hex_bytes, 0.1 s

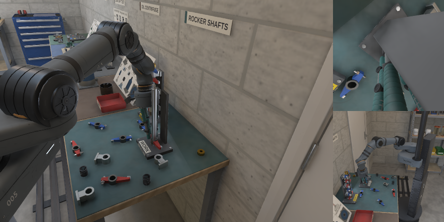R -50 562 734, 12 97 -23, 44 -25 -86, 23. Base. Camera 608, 2 51 86, 100 -3 0

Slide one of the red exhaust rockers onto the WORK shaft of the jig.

8007FE807800800800FF6800800800
